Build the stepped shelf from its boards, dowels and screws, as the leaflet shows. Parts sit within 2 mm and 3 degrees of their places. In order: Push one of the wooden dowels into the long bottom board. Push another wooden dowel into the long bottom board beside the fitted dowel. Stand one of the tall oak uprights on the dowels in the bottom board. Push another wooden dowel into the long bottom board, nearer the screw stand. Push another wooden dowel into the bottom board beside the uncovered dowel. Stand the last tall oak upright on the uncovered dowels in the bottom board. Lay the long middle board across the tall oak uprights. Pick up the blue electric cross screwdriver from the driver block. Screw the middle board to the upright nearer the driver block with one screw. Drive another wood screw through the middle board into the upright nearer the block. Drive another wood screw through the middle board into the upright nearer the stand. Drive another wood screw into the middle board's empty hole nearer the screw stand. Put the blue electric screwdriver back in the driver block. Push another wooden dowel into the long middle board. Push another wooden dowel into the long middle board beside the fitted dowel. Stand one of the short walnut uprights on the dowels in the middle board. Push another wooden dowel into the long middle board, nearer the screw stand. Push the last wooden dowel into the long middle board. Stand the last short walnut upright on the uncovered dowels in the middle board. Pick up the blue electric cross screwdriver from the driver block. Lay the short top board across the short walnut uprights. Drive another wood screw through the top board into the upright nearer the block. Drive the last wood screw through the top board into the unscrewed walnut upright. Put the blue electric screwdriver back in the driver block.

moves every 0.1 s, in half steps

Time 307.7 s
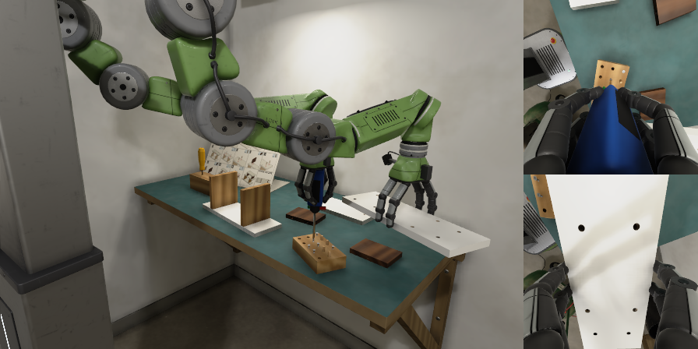C517 R590583440501600499592500540113t519435647i518564648m482564647r482435647e520528407 L540584473501600499586500551018t518517645i518482645m482482646r482518646e463517459

Li504547464m504548465r504453467
Li504547464m504548465r504453467
Li504547464m504548465r504453467
L496498499i504547464m504548465r504453467
Li504547464m504548465r504453467
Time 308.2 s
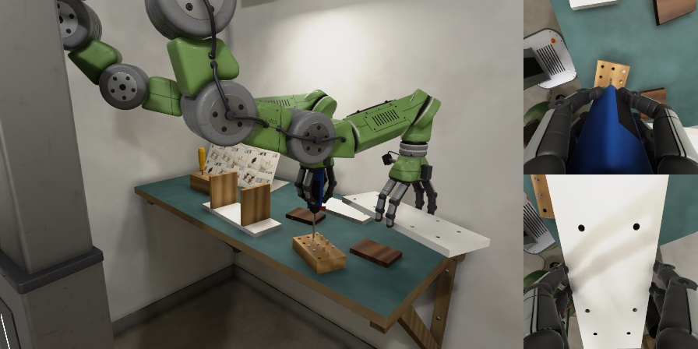C517 R589583440501600499592500540113t519435647i518564648m482564647r482435647e519528407 L540584473501600499586500551018t518517645i518482645m482482646r482518646e463517459

Li504547464m504548465r504453467
Li504547464m504548465r504453467
R495494503 L496496499i504547464m504548465r504453467
R495492515 L496490499i504547464m504548465r504453467
R495486536500498500500 L496478499i504547464m504548465r504453467
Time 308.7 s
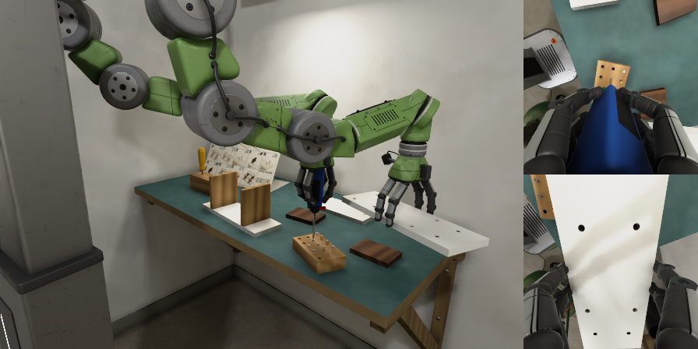C517 R589582441501600499592500540113t519435647i518564648m482564647r482435647e520528407 L540584473500600499586500551018t518517645i518482646m482482646r482518646e463517459

R494480564500496500500i501434491m501428487r501570490 L496462499i504547464m504548465r504453467
R494476588500496500500 L496450501i504547464m504548465r504453467
R490472608500496498500 L496444501i504547464m504548465r504453467
R485470617502496498500 L493440507i504547464m504548465r504453467
R478470618502494500500 L488438520i504547464m504548465r504453467
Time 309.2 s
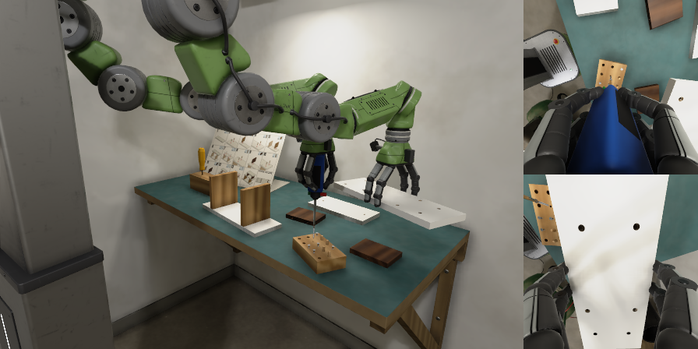C517 R588578465501600499590500543113t519435647i518564648m482564647r482435647e524519420 L540572474501600499586500551018t518517645i518482646m482482646r482518646e463514459

R470472617502494500500 L481436539i504547464m504548465r504453467
R457478612502494498500 L472434564500500502500i504547464m504548465r504453467
R444484608502494498500 L462436585i504547464m504548465r504453467
R431490599500492498500 L452438597502500502500i504547464m504548465r504453467
R421492595500492498500e473476558 L443444601i504547464m504548465r504453467
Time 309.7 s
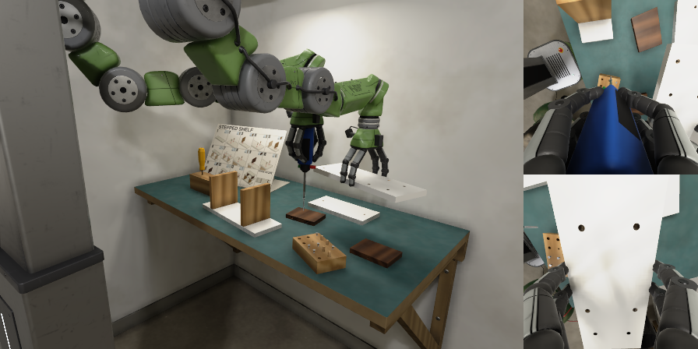C517 R577574495501600499587500549113t519435647i518564648m482564647r482435647e523507438 L532556492500600499586500551018t518517645i518482646m482482646r482518646e459507467

R415494588502494500500e470480553 L436450602502502502500i504547464m504548465r504453467
R409494585502494500500e468478553 L431456601499502504500i504547464m504548465r504453467
R404494580502492500500 L425458598i504547464m504548465r504453467
R401494575502492500500 L419462595i504547464m504548465r504453467
R398492571502494500500 L412462590i504547464m504548465r504453467e462470542
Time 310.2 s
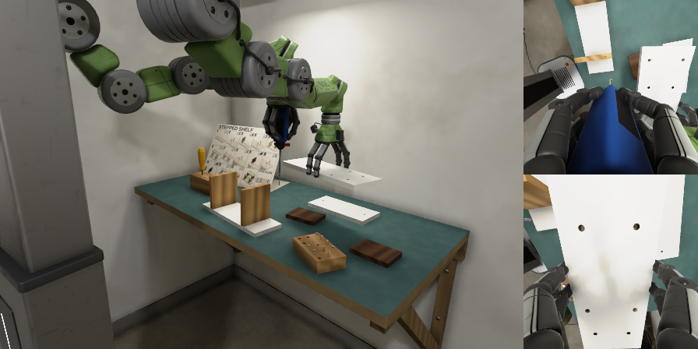C517 R554574518500600499584500554113t519435647i518564648m482564647r482435647e513502451 L515546518499600499586502550018t518517645i518482646m482482646r482518646e451500479

R393492562502494500500 L407462585i504547464m504548465r504453467e458474539
R389496551502494500500 L402460578i504547464m504548465r504453467e457482537
R385500540502494500500 L397462573i504547464m504548465r504453467
R382504525500494500500 L394460566500498502500i504547464m504548465r504453467
R378508512500494500500e438534503 L391462559500498500500i504547464m504548465r504453467e452482528
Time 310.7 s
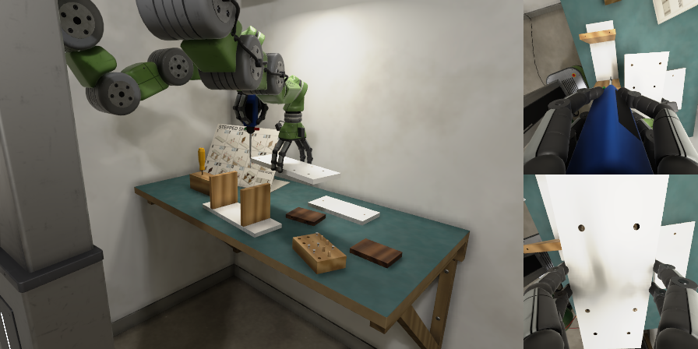C517 R525575532501600500581500558113t519435647i518564648m482564647r482435647e499500459 L489536539499600498586502551018t518517645i518482646m482482646r482518646e437494487

R377512504502494500500 L389462553i504547464m504548465r504453467
R378512498502494500500 L390462545500500500500i504547464m504548465r504453467
R383512493 L396462536500498500500i504547464m504548465r504453467e454488516
R396516491500496502500 L408468526i504547464m504548465r504453467
R420520493500496502500 L434478516500500500500i504547464m504548465r504453467
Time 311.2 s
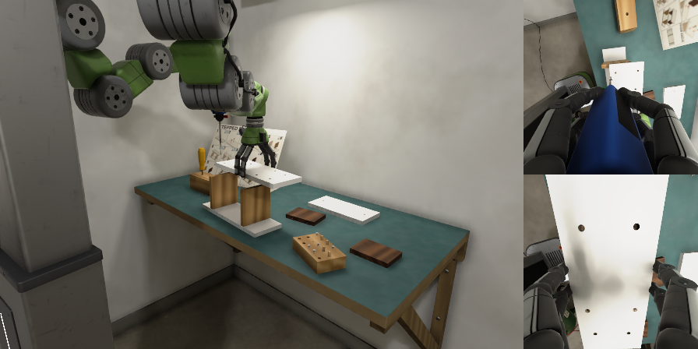C517 R494580532501600500578499562113t519435647i518564648m482564647r482435647e483510455 L462528551501600499585500552018t518517645i518482646m482482646r482518646e423491490

R448516495 L462488507500500500500i504547464m504548465r504453467
R475516493 L486504501i504547464m504548465r504453467
R493510495 L496520497i504547464m504548465r504453467
L501536494i504547463m504548465r504453467
L499542494i504547463m504548465r504453467
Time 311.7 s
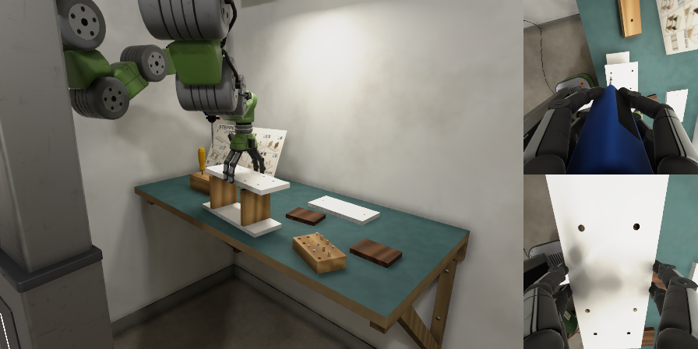C517 R486584532500600500578500563113t519435647i518564648m482564647r482435647e479512455 L457531553501600498585500552018t518517645i518482645m482482646r482518646e421494490

L499536494i504547463m504548465r504453467
L499524496i504547464m504548465r504453467
Li504547463m504548465r504453467
Li504547463m504548465r504453467
Li504547463m504548465r504453467
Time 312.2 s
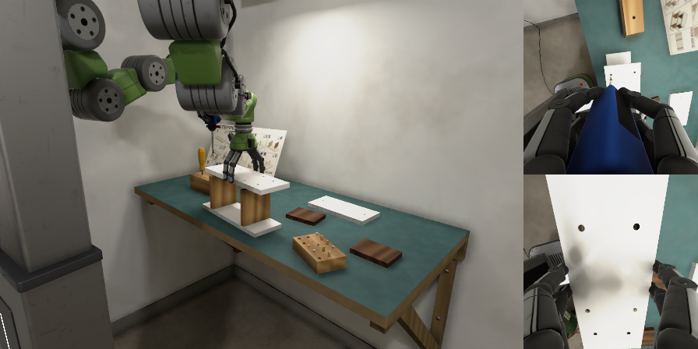C517 R486584532500600500578500563113t519435647i518564648m482564647r482435647e479512455 L457538553501600498585500552018t518517645i518482645m482482646r482518646e421499489

Li504547463m504548465r504453467
L499496496i504547463m504548465r504453467
Li504547463m504548465r504453467
R501494492 L499496494i504547463m504548465r504453467
R502494490 L503494492i504547463m504548465r504453467
L503494492i504547463m504548465r504453467
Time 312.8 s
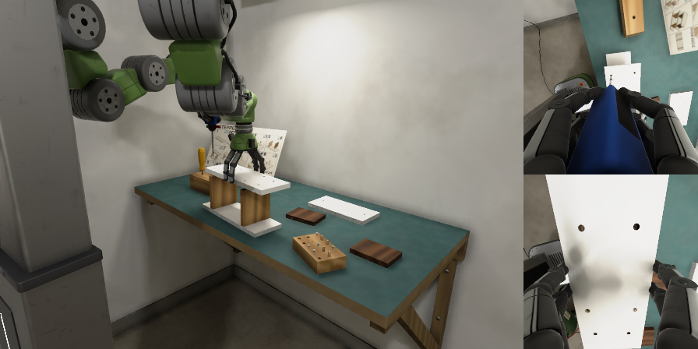C517 R487584532501600500578500563113t519435647i518564648m482564647r482435647e480513454 L457538553501600498585500552018t518517645i518482645m482482646r482518646e421499489

Li504547463m504548465r504453467
Li504547463m504548465r504453467
Li504547463m504548465r504453467
R499496496 L499496496i504547463m504548465r504453467
R501498496 L499498496i504547463m504548465r504453467
R501500496500498500500 L501500496i504547463m504548465r504453467
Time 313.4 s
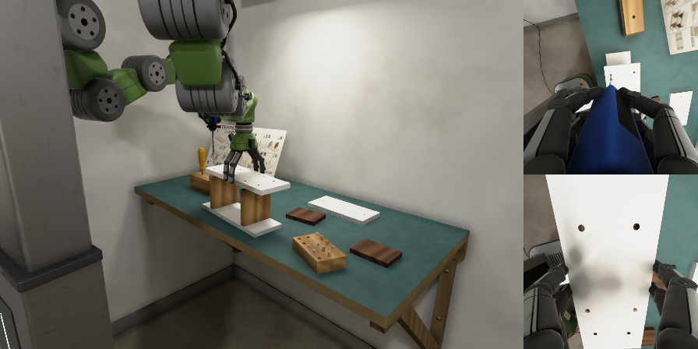C517 R487585532500600500578500563113t519435647i518564648m482564647r482435647e480513454 L457538553501600498585500552018t518517645i518482645m482482646r482518646e421500489

R503502496 L501502496i504547463m504548465r504453467
R502502498 L501504496i504547463m504548465r504453467
R502504498502500500500 L501508496i504547463m504548465r504453467
R501506496 L501508496i504547463m504548465r504453467
R501506494 L501506494i504548463m504548465r504453467
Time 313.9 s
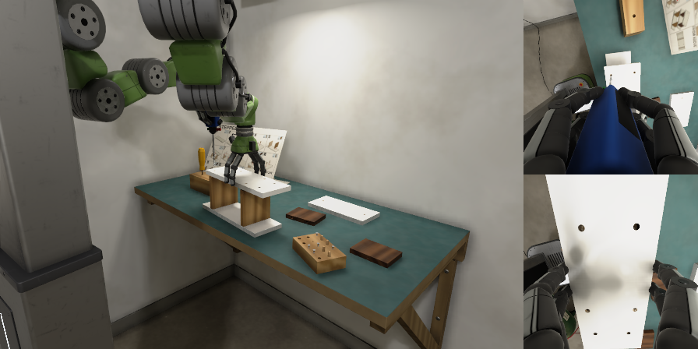C517 R487587532500600500577500563113t519435647i518564648m482564647r482435647e480513455 L457540553500600498585500552018t518517645i518482645m482482646r482518646e421502489

R501504494 L501504494i504548463m504548465r504453467
R499504492 L499504494i504547463m504548465r504453467
R499508492 L499504496i504547463m504548465r504453467
R499512492 Li504547463m504548465r504453467
R502514490 L500498498i504548463m504548465r504453467
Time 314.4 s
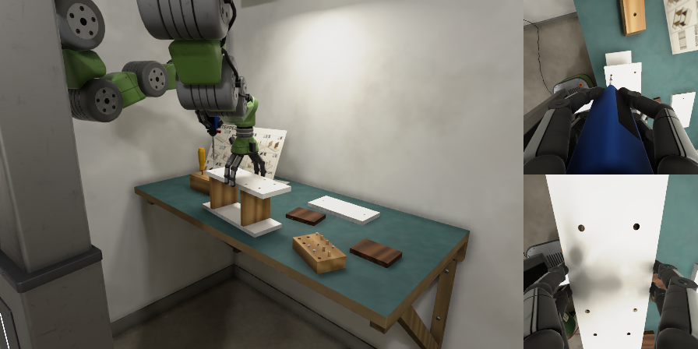C517 R487587532500600501577499564113t519435647i518564648m482564647r482435647e480513455 L457542552501600498585500552018t518517645i518482645m482482646r482518646e421503489

R502514490 Li504548463m504548465r504453467
R500516490 Li504548463m504548465r504453467
Li504548463m504548465r504453467
Li504548463m504548465r504453467
Li504548463m504548465r504453467
Li504548463m504548465r504453467
Li504548463m504548465r504453467
Li504548463m504548465r504453467
L502498498i504548463m504548465r504453467
L504498499i504548463m504548465r504453467
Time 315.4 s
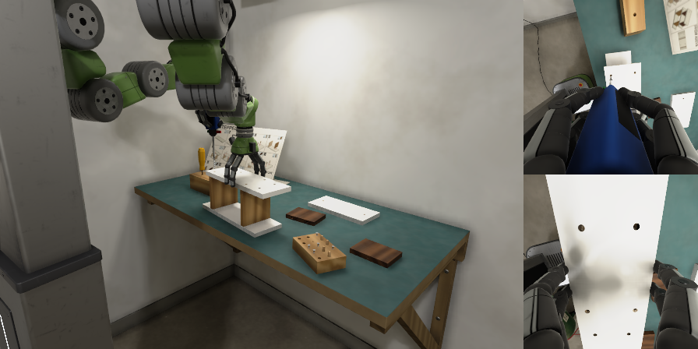C517 R487588532500600501577499564113t519435647i518564647m482564647r482435647e480513455 L457542553501600498585500552018t518517645i518482646m482482646r482518646e421503489

Li504548463m504548465r504453467
Ri501434492m501428487r501571490 Li504548463m504548465r504453467
L500496498i504548463m504548465r504453467
Li504548463m504548465r504453467
L500498498i504548463m504548465r504453467
L498500498502502500500i504548463m504548465r504453467
L498504498i504548463m504548465r504453467
L500508498i504548463m504548465r504453467e500502500
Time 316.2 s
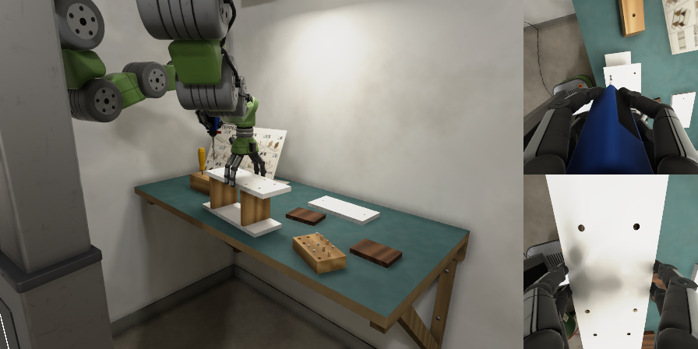C517 R487588532500600501577499564113t519435647i518564648m482564647r482435647e480513455 L457543553500600499586500551018t518517645i518482646m482482646r482518646e421504489

L500510500i504548463m504548465r504453467e500500500
L500508500i504548463m504548465r504453467e498500500
L500506498i504548463m504548465r504453467e500500500
L501502496i504548463m504548465r504453467e500500500
L501500496i504548463m504548465r504453467e502502500
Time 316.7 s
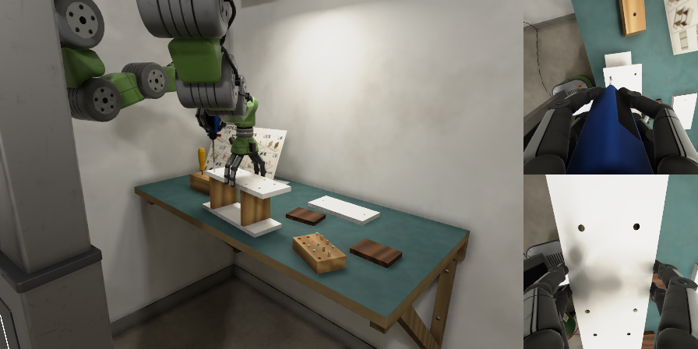C517 R487588532500600501577499564113t519435647i518564648m482564647r482435647e480513455 L457546553500600499586500551018t518517645i518482646m482482646r482518646e421504489

Li504548463m504548465r504453467e502500502
L500498498i504548463m504548465r504453467
Lt498468482i504548463m504548465r504453467
Li504548463m504548465r504453467
L502498498i504548463m504548465r504453467
L502502498i504548463m504548465r504453467
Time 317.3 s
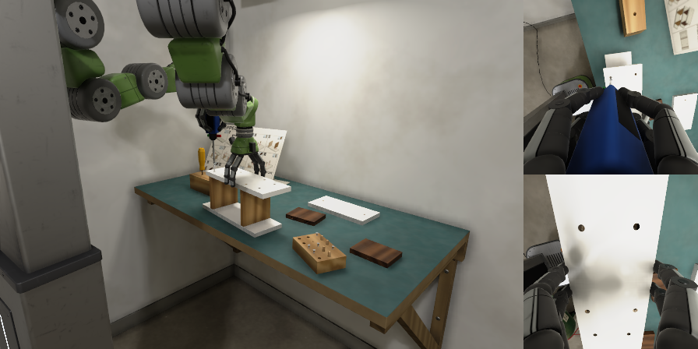C517 R487588532500600501577499564113t519435647i518564648m482564647r482435647e480513455 L457546553500600499586500551018t518517645i518482646m482482646r482518646e421505489

Rt499542500i501435492m501427487r501571490 L500506498i504548463m504548465r504453467
L500508498500498500500i504548463m504548465r504453467
L500510498i504548463m504548465r504453467
R501516492 L500512498i504548463m504548465r504453467
L501512496i504548463m504548465r504453467
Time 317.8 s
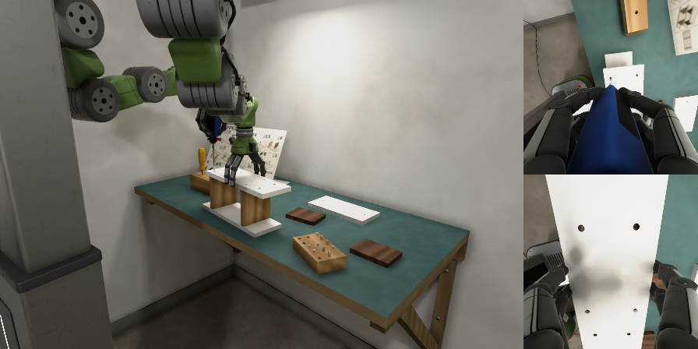C517 R487588532500600501577499563113t518435647i518564648m482564647r482435647e480512455 L457549553500600499585500552018t518517645i518482645m482482646r482518646e420507488

L500510498i504548463m504548465r504453467
L502512498i504548463m504548465r504453467
L500514498i504548463m504548465r504453467
L500516498498500502500i504548463m504548465r504453467
R501518492 Li504548463m504548465r504453467
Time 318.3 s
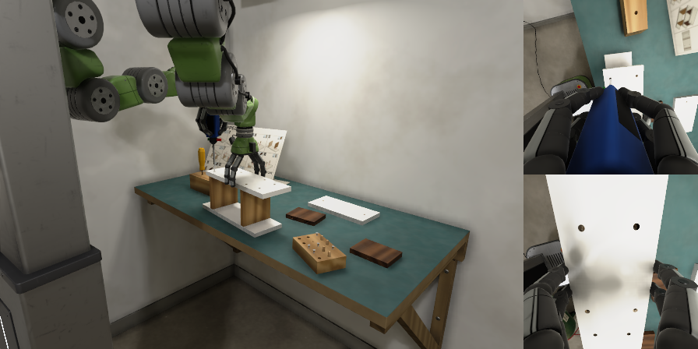C517 R487588532500600501577499563113t518435647i518564648m482564647r482435647e480512456 L457550553500600499585500552018t518517645i518482645m482482646r482518646e421508489

R501518494 L500518498i504548463m504548465r504453467
Li504548463m504548465r504453467
L498522498i504548463m504548465r504453467
L498524498i504548463m504548465r504453467
L498528498t500466479i500546467r500452466
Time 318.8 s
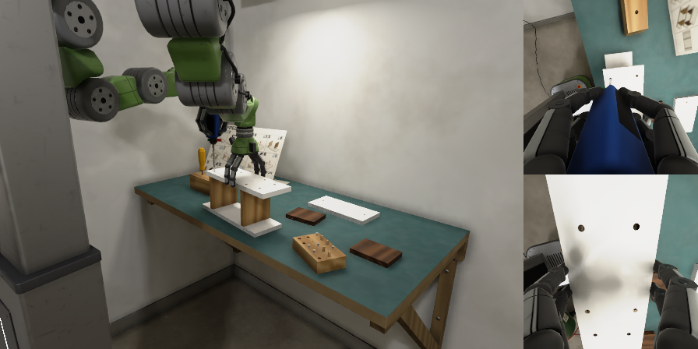C517 R487588532500600501577499563113t518435647i518564648m482564647r482435647e480512456 L457550553501600500585500553018t518517645i518482645m482482646r482518646e421508489

R503518496 L500532498
L498536498
L498538498
L498538500
L500538500
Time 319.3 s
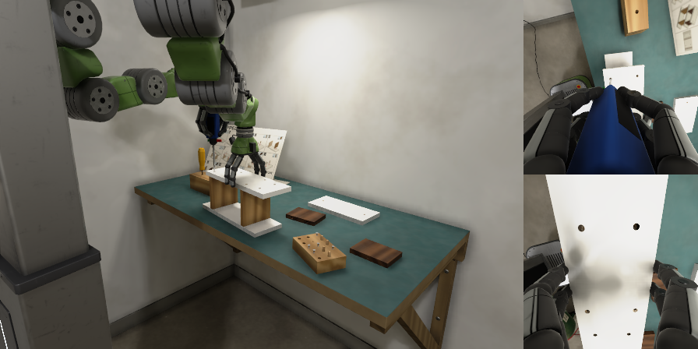C517 R487588532500600501577499563113t518435647i518564648m482564647r482435647e480511456 L457551553501600500585500553018t520516645i518482645m482482645r482518646e421508489

hold
hold
L498534500
R501518496 L498530500
R501518496498498500500 L498526500
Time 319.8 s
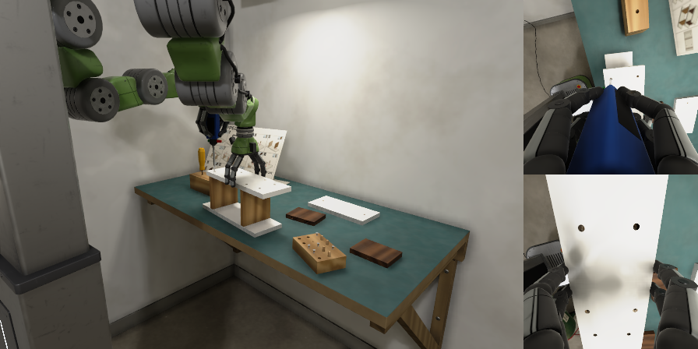C517 R487588532500600501577499563113t518435647i518564648m482564647r482435647e480512456 L457551553500600499585500553018t520516645i518482645m482483646r482518646e421509489

L500520500
R499518494 L500518500
L500516500
L498514498
hold
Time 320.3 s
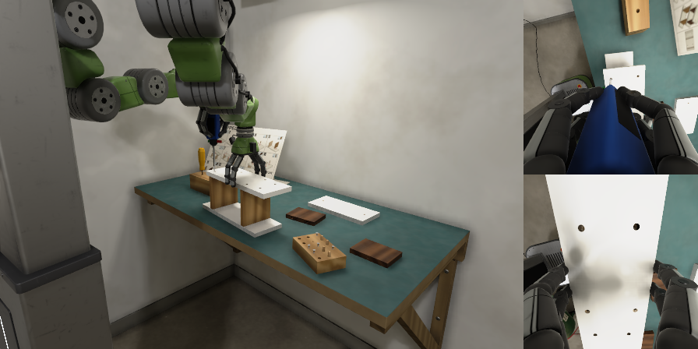C517 R488588532500600501577499564113t518435647i518564647m482564647r482435647e480512456 L457551553500600499585501553018t520516645i518482645m482483646r482518646e421508489

hold
hold
hold
hold
hold
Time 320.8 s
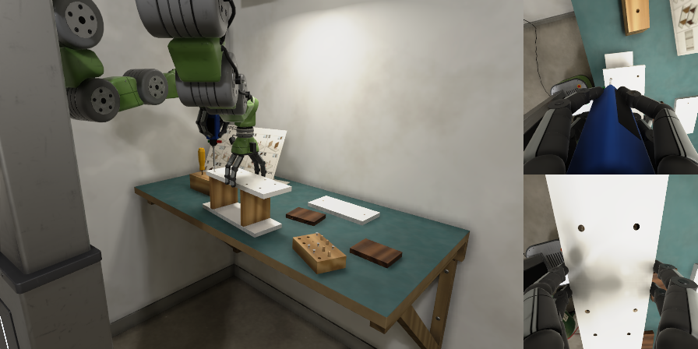C517 R488588532500600501577499564113t518435647i518564647m482564647r482435647e480512456 L457552553500600499585500553018t520516645i518482645m482483646r482518646e421509489

hold
hold
R497516493
hold
R497516495
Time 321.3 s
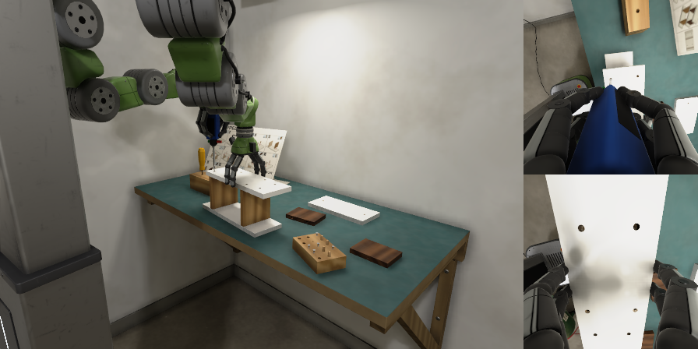C517 R487588532500600501577499564113t518435647i518564647m482564647r482435647e480512456 L457552553500600499585500553018t520516645i518482645m482483646r482518646e421509489

hold
hold
R497516493
hold
hold
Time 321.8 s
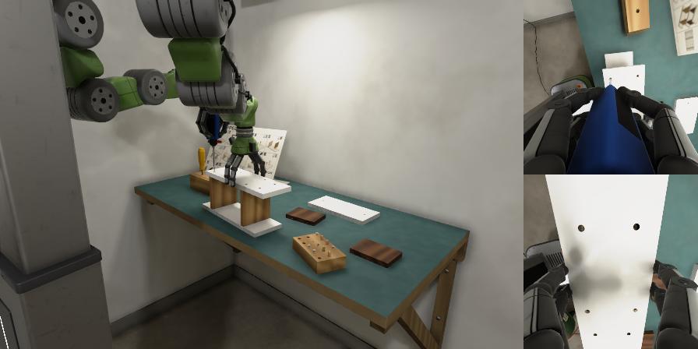C517 R487588532501600501577499564113t518435647i518564647m482564647r482435647e480512456 L457552553500600499585500553018t520516645i518482645m482483646r482518646e421509489

hold
hold
hold
hold
hold
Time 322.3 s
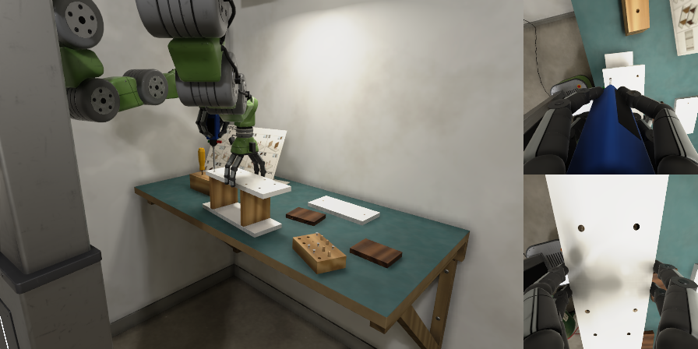C517 R487588532501600501577499564113t518435647i518564647m482564647r482435647e480512456 L457552553500600499585500553018t520516645i518482645m482483646r482518646e421509489

hold
L498516498
R499518496 L498520498
L498526498
L498532498
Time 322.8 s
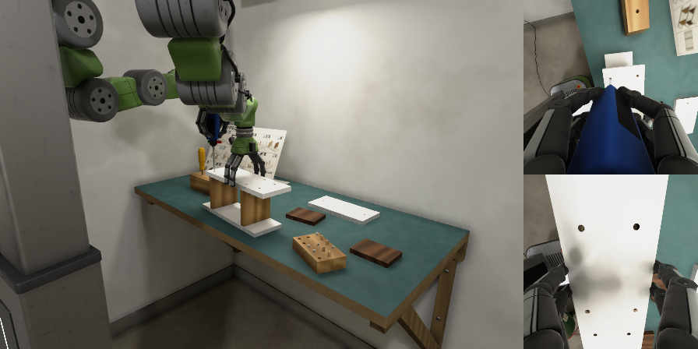C517 R487588532500600501577499564113t518435647i518564647m482564647r482435647e480511456 L457552553500600500585500553018t520516645i518482645m482483646r482518646e421509489

R501518496 L498536500
L498538500
L498540500
hold
hold
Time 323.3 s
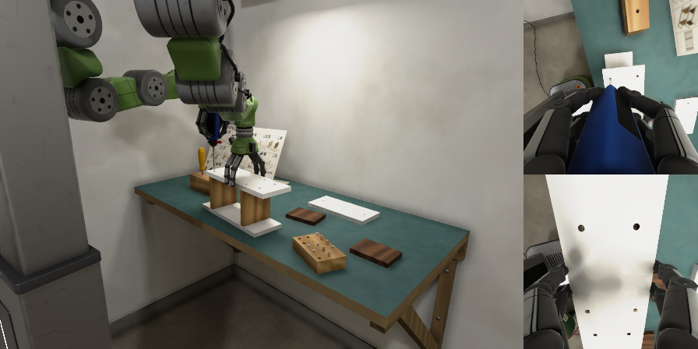C517 R487588532500600501577499564113t518435647i518564648m482564647r482435647e480511457 L457552552500600500585500553018t520516645i518482645m482483645r482517645e421509489

hold
hold
hold
R500518498
hold
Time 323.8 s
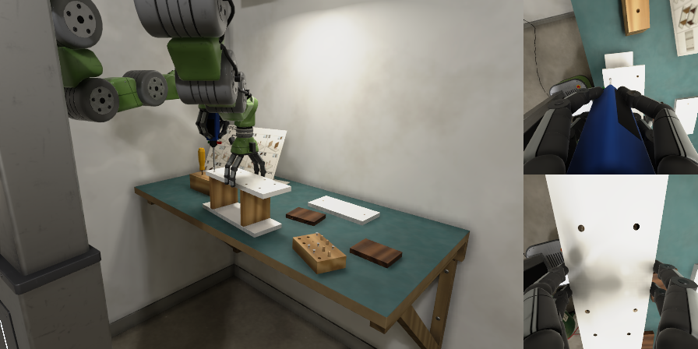C517 R487588532500600501577499564113t518435647i518564648m482564647r482435647e480511457 L457553553500600500585500553018t520516645i518482645m482483645r482517645e421510489

Rt501542500i499435492r499571490 L498536498
L498536498
L498538500
hold
hold
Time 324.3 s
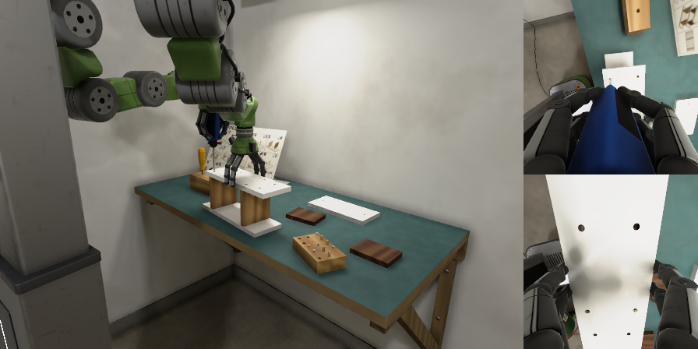C517 R487588532500600501577499564113t519435647i518564647m482564647r482435647e480511457 L457553552500600500585500553018t520516645i518482645m482483645r482517645e421510489

hold
L498536500
L498536500
L498536500
L498536500
